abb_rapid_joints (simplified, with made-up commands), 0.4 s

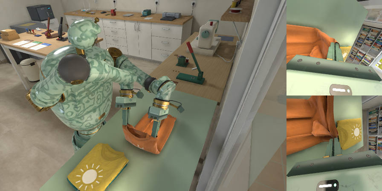R joints 144 0 -118 114 -104 106 59, 425 -85 939, 24 -53 -81, 1 -84 55, 3. L joints 80 -1 -43 78 102 -115 -81, 578 -87 942, 6 -56 -83, 1 -83 56, 2. Torso joints 203. Base. Camera 791 -499 1492, -43 68 -59, 86 51 -4
T_ROB_R: MoveAbsJ [143.5,0.3,-118.2,113.8,-104.1,106.4,58.7], v10, fine, tool0;
T_ROB_R: g_MoveTo 3.3;
T_ROB_L: MoveAbsJ [79.7,-0.6,-43.1,78.0,102.5,-114.7,-80.8], v10, fine, tool0;
T_ROB_L: g_MoveTo 2.1;
Set_torso [203.4];
Set_base [0.0,0.0,0.0];

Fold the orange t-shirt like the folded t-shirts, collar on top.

T_ROB_R: MoveAbsJ [139.9,-7.6,-119.0,107.3,-104.0,107.4,59.5], v100, fine, tool0;
T_ROB_R: g_MoveTo 1.6;
T_ROB_L: MoveAbsJ [74.2,4.6,-41.0,83.4,102.5,-113.0,-84.1], v100, fine, tool0;
T_ROB_L: g_MoveTo 2.7;
Set_base [0.0,0.1,0.0];
